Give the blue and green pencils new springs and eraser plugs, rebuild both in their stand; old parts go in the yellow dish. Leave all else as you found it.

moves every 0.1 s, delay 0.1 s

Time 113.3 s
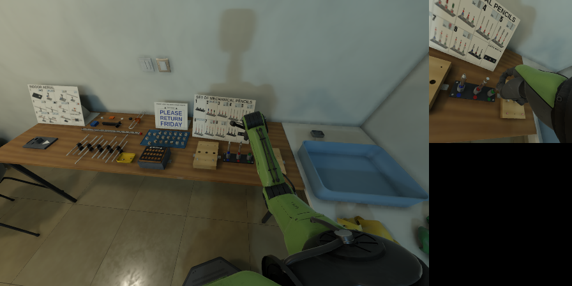C545 R540633379495599487543513589000t533579594i528610621m505540564r490537559e552616300 E483545

R466502494500483500500
R472513496499486500500
R480523497499490500500
R490528498500495500500
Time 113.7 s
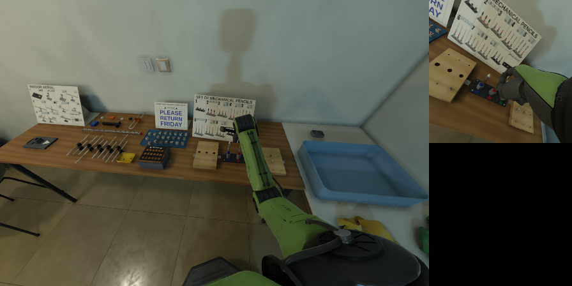C545 R527635377499599486520514597000t533579594i528610621m505540564r490537559e544619298 E483545

R497526500501498500500
R500520500500499500500
R500513500
R499507500
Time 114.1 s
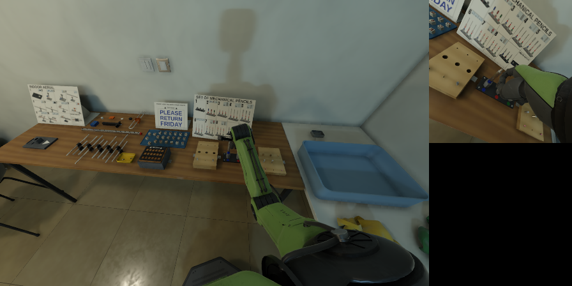C545 R525646377499599486515514598000t533579594i528610621m505540564r490537559e543622294 E483545

hold
hold
hold
hold
R499500503
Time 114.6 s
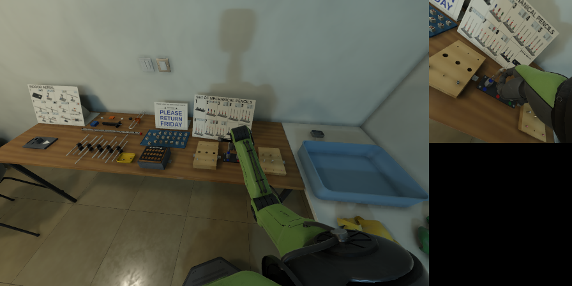C545 R525647377499599486515514598000t533579594i528610621m505540564r490537559e543622294 E483545

R498500506500499500500
R498500507
R499500506
R500499505
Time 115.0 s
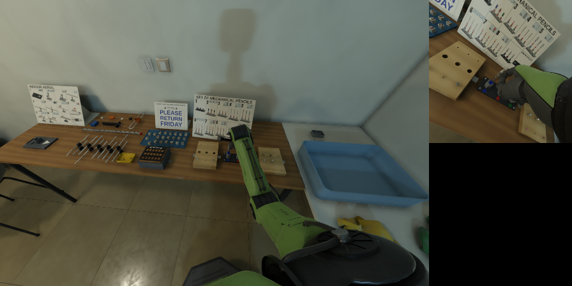C545 R524648379499599486514514598000t533579594i528608622m505540564r490537559e542621295 E483545

R500499505i501503499
R500500505
R500500505i502505498
R499500505
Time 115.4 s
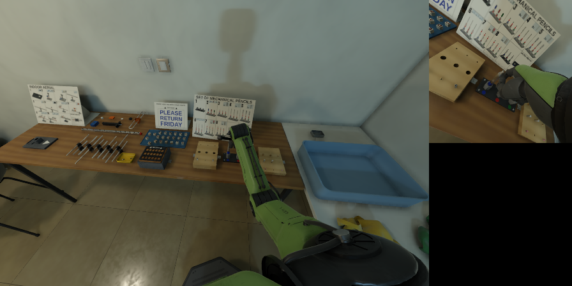C545 R524647381499599486514514598000t533579594i527606623m505540564r490537559e542620297 E483545

R498500506i503507497
hold
hold
Ri504511496
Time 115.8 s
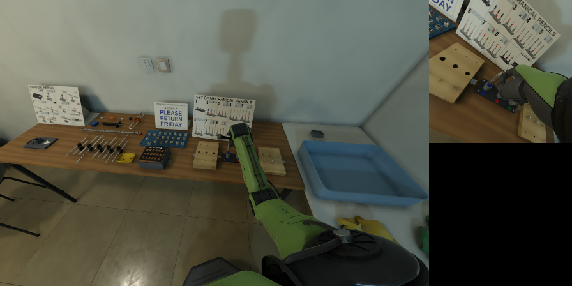C545 R524647382499599486514514598000t533579594i527603623m505540564r490537559e541619298 E483545

Ri504512496
Ri504513495
Ri505514495
hold
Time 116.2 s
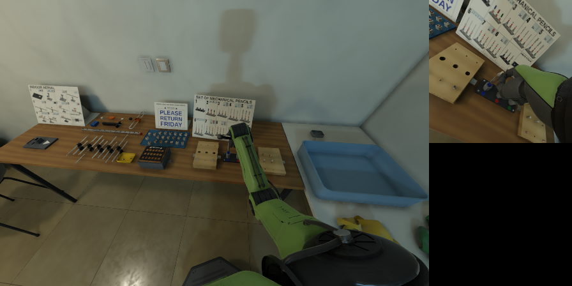C545 R524647382499599486514514598000t533579594i527604623m505540564r490537559e541620298 E483545

Ri505514494
R498501505501499500500
R497501506i505516493
R496500505500499500500i505516493
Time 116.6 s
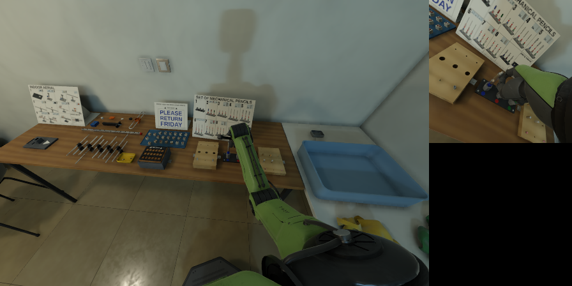C545 R524647382499599486514514598000t533579594i528605623m505540564r490537559e541620298 E483545

R496500503i505511494
Ri499497501
Ri497491504
Ri496491505
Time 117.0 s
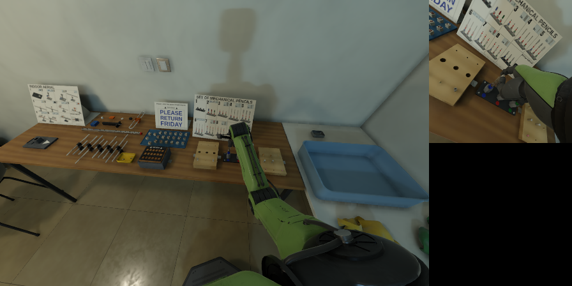C545 R524647383499599486513514598000t533579594i532619617m505540564r490537559e541619298 E483545

Ri498496502
Ri498495502
Ri499494503
R500500499i499493503
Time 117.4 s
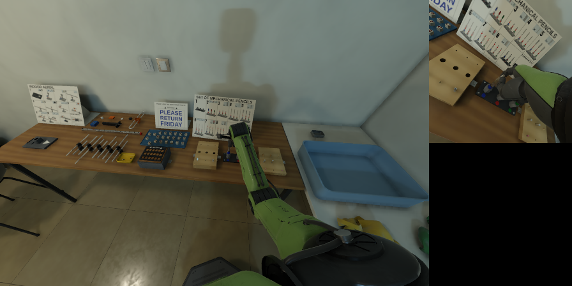C545 R524647383499599486513514598000t533579594i529615619m505540564r490537559e541619298 E483545

R499500501500499500500i499493503
R497500502i499492503
R494500501499498500500i499491503
R492500498499497500500i500491503
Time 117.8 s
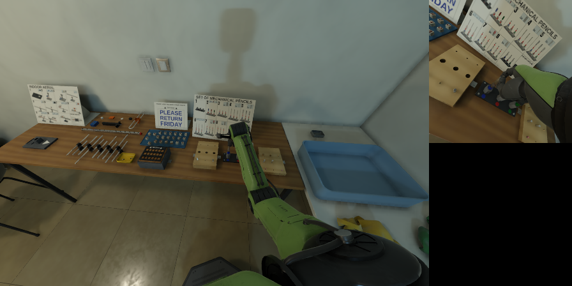C545 R523647383499599487512513598000t533579594i528613620m505540564r490537559e541619298 E483545

R492500494500496500500i500491503
R494500491
R498500489
R502500489500501500500
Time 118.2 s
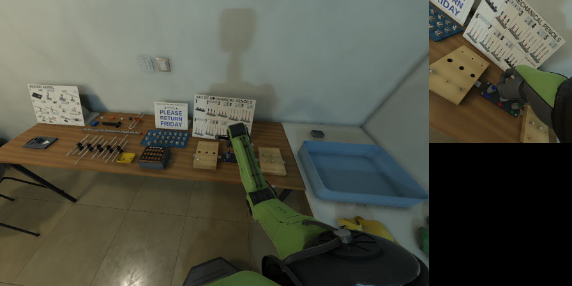C545 R521647381500599486508514599000t533579594i529606623m505540564r490537559e540620297 E483545

R505499492500502500500i499501500
R507500495500503500500i500505499
R508500499500504500500i501506498
R508499503500504500500
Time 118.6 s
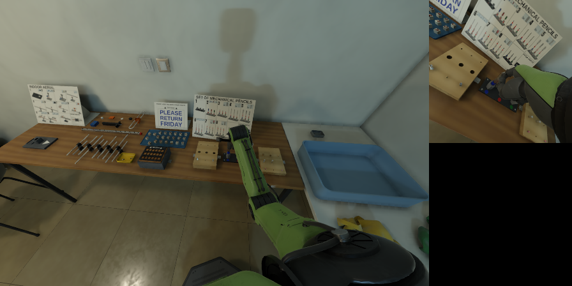C545 R523647378499599487511513598000t533579594i528607623m505540564r490537559e541622295 E483545

R506499507
R503499510500501500500i500503499
R500499511i500504499
R497500509500499500500i501504498
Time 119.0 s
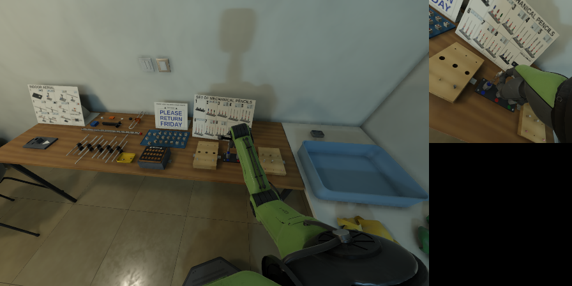C545 R525647381499599486515514598000t533579594i528608622m505540564r490537559e542620297 E483545

R493500507500497500500
R491500504500496500500
R491500499500496500500
R493499495500497500500i501500500
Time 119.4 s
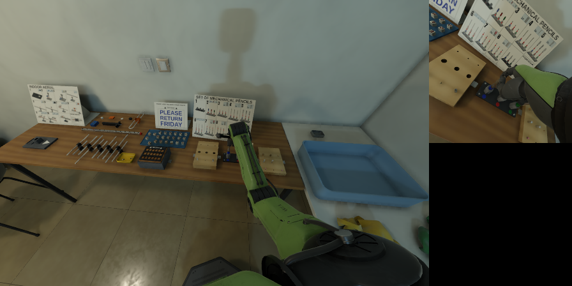C545 R522647384500599486511514598000t533579594i529612620m505540564r490537559e540618299 E483545

R495500492500498500500
R497500490
R501500489
R504500491500502500500i499498501
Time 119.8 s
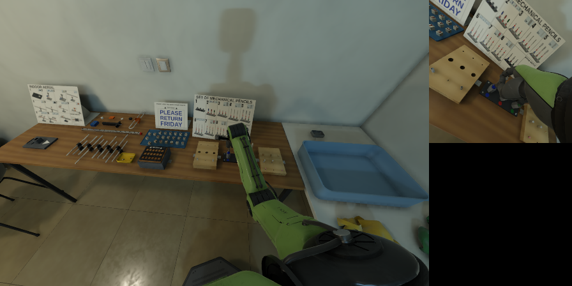C545 R521647380500599486508514599000t533579594i530613620m505540564r490537559e539620297 E483545

R507500494500503500500
R509500497500504500500i497498502
R510500502500504500500i497498502
R510500506499504500500i496499501
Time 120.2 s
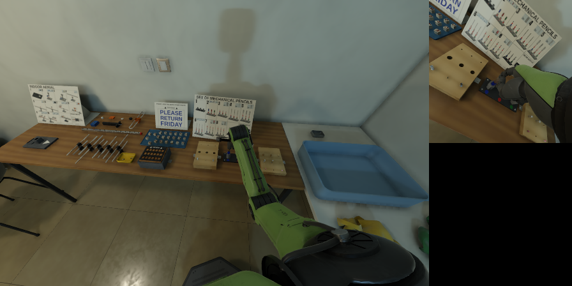C545 R523647378499599487512513598000t533579594i531609622m505540564r490537559e541622295 E483545

R506500510i497501500
R502500511500501500500i498504498
R498500510500499500500i499501499
R495499508500498500500
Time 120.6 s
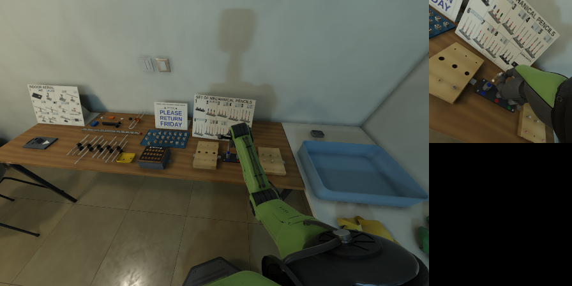C545 R525647382499599486514514598000t533579594i527609622m505540564r490537559e542620297 E483545

R492499505500497500500i502501499
R491499501501496500500i502502499
R491499497501496500500
R493500493500497500500i502499500
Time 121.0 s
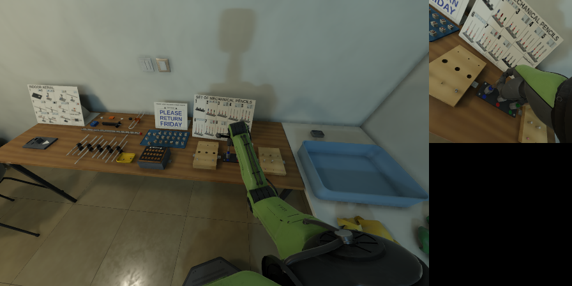C545 R522647383500599486510514599000t533579594i527612620m505540564r490537559e540618299 E483545

R496500490i502498501
R500500489i502497501
R503500490500502500500
R506500492500503500500i499497502
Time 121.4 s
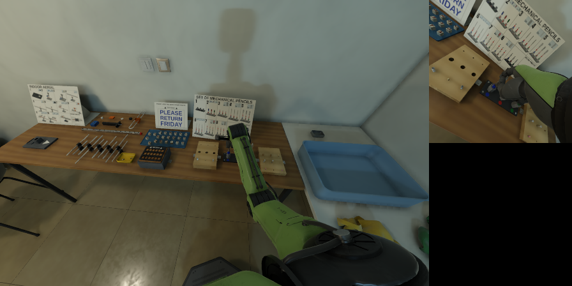C545 R521647380500599486508514599000t533579594i531611620m505540564r490537559e540620296 E483545

R508500496500504500500i498498501
R509500500500504500500
R509500505500504500500i497500500
R506500509
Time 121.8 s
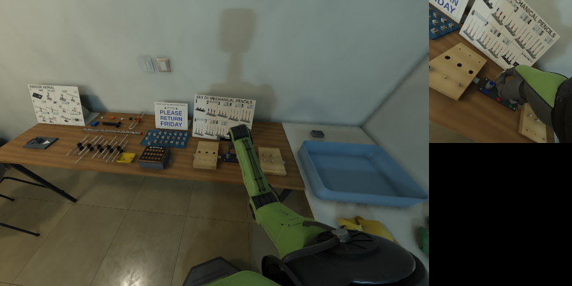C545 R524647378499599486513514598000t533579594i530607622m505540564r490537559e542621295 E483545

R502499511i499503499
R500499511
R502498509500501500500i501504499
R505496506500502500500i501503499
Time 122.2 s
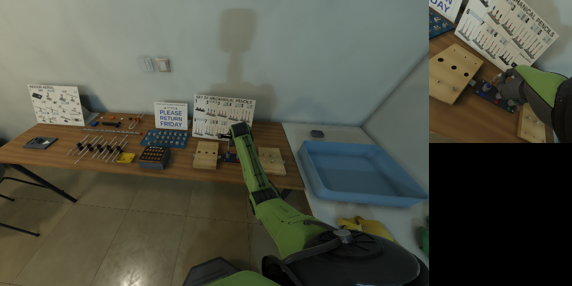C545 R525647383499599486515514598000t533579594i528609622m505540564r490537559e542619298 E483545

R504497503500502500500
hold
Ri500499500
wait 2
R498502497500499500500
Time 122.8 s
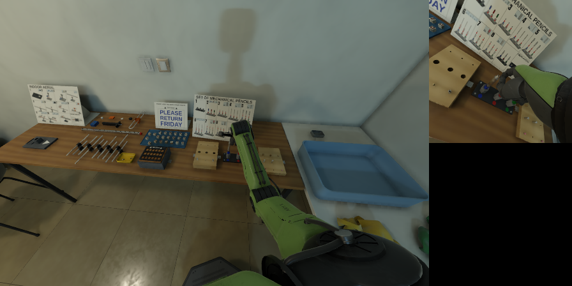C545 R526646384499599486517514598000t533579594i528610621m505540564r490537559e542618299 E483545

R495504496500497500500
R493503498500496500500
R492501502500497500500
R492500502500497500500i501500500
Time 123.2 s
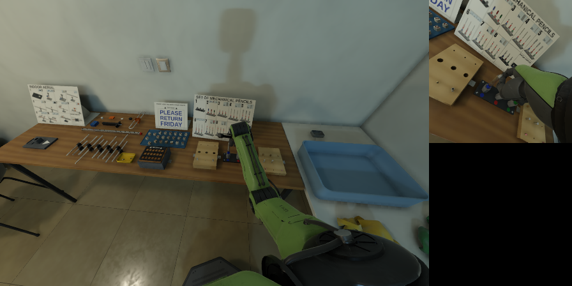C545 R524647383499599486514514598000t533579594i528610621m505540564r490537559e541619298 E483545

R491500500500496500500
R492500496500497500500
R494500493500498500500
R497500491i501497501
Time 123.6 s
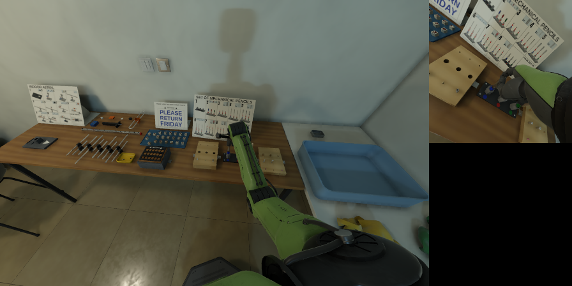C545 R521647383500599486509514599000t533579594i529612621m505540564r490537559e540619298 E483545

R499500490
R502500491i499496502
R505500493500502500500
R507500496500503500500
